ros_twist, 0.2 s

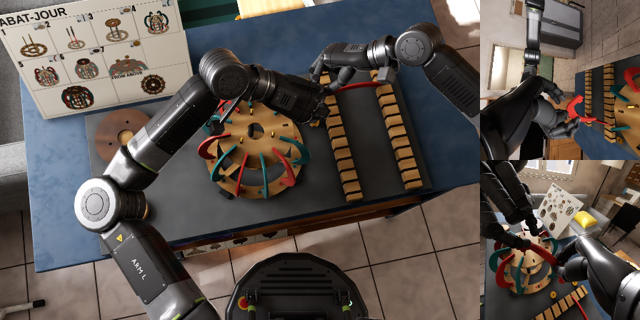R 549 22 254, -33 30 -89, 57 82 7, 0, tips 15 40 124, 23 54 126, 7 55 125, -10 42 56, -22 42 51. L 489 61 321, 43 -44 -79, 60 79 -11, 20, tips 15 -29 125, 24 -64 126, 6 -64 126, -10 -41 66, -21 -39 60. Base. Camera 138 190 1165, 27 1 -96, 0 -100 -1

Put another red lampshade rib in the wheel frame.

right_twist: {linear: {x: 0.000, y: 0.000, z: 0.000}, angular: {x: 0.00, y: 0.00, z: 0.00}}
right_gripper: {position: 0.000}
right_thumb: {thumb_x: 0.000, thumb_y: 0.000, thumb_z: 0.000}
right_index: {index_x: 0.000, index_y: 0.000, index_z: 0.000}
right_middle: {middle_x: 0.000, middle_y: 0.000, middle_z: 0.000}
right_ring: {ring_x: 0.000, ring_y: 0.000, ring_z: 0.000}
right_little: {little_x: 0.000, little_y: 0.000, little_z: 0.000}
left_twist: {linear: {x: 0.049, y: -0.033, z: -0.086}, angular: {x: -0.09, y: -0.04, z: 0.16}}
left_gripper: {position: 0.020}
left_thumb: {thumb_x: 0.000, thumb_y: 0.000, thumb_z: 0.000}
left_index: {index_x: 0.000, index_y: 0.000, index_z: 0.000}
left_middle: {middle_x: 0.000, middle_y: 0.000, middle_z: 0.000}
left_ring: {ring_x: 0.000, ring_y: 0.000, ring_z: 0.000}
left_little: {little_x: 0.000, little_y: 0.000, little_z: 0.000}
cmd_vel: {linear: {x: 0.000, y: 0.000}, angular: {z: 0.00}}
